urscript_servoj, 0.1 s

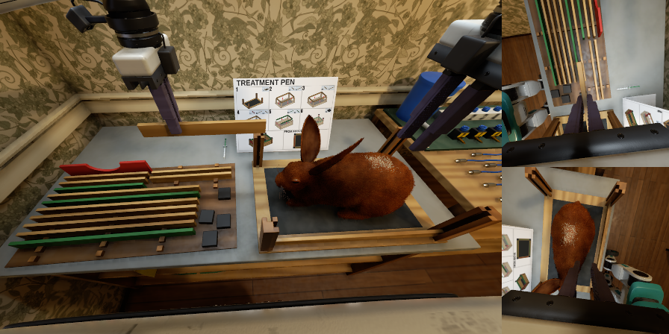R joints 134 65 -108 107 114 -106 -47, 381 -332 1132, -1 0 -100, -100 0 1, 26. L joints 113 32 -96 86 109 -98 -35, 490 158 1100, 0 1 -100, 100 1 0, 9. Torso joints 380. Base. Head -3 50. Camera 147 -4 1344, 64 -3 -77, -5 -100 0
servoj([2.3420, 1.1317, -1.8921, 1.8752, 1.9982, -1.8490, -0.8192]) # right
rq_move(203) # right
servoj([1.9786, 0.5499, -1.6742, 1.4985, 1.9030, -1.7133, -0.6088]) # left
rq_move(237) # left
set_torso([0.380])
set_base([0.000, 0.000, 0.0000])
set_head([-0.0532, 0.8709])

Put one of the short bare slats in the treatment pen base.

servoj([2.3368, 0.9373, -1.8681, 1.6650, 2.0483, -1.8625, -0.8395]) # right
servoj([2.0365, 0.4343, -1.6319, 1.4129, 1.9686, -1.7700, -0.5635]) # left
rq_move(254) # left
set_base([0.000, 0.000, 0.0001])
set_head([-0.0515, 0.8690])
